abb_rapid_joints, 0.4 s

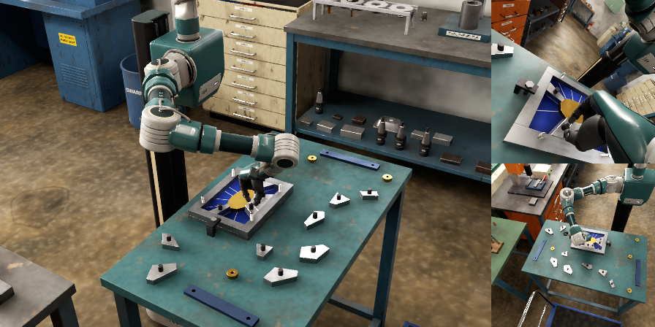R joints 96 59 -107 88 -61 106 44, 433 -303 64, -1 1 -100, -97 25 1, 5, tips 15 33 125, 16 60 126, 7 45 63, -10 43 56, -22 42 51. Torso joints 649. Base. Camera 1051 -1426 993, -42 74 -53, 88 48 -3
MoveAbsJ [95.8,58.6,-106.7,88.1,-60.7,106.1,44.1], vmax, fine, tool0;
g_MoveTo 4.7;
Set_thumb [14.8,32.7,124.6];
Set_index [16.1,59.7,125.8];
Set_middle [6.6,45.1,63.2];
Set_ring [-10.1,43.1,55.9];
Set_little [-21.9,42.0,50.8];
Set_torso [648.5];
Set_base [0.0,0.0,0.0];

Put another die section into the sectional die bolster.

MoveAbsJ [103.0,44.4,-118.3,72.1,-68.1,112.0,10.5], vmax, fine, tool0;
g_MoveTo 14.9;
Set_thumb [14.8,25.7,124.7];
Set_index [15.1,67.7,125.8];
Set_middle [6.6,43.5,70.9];
Set_ring [-10.0,40.5,62.6];
Set_little [-20.9,39.6,57.4];
Set_torso [647.6];
Set_base [-0.1,-0.1,0.0];
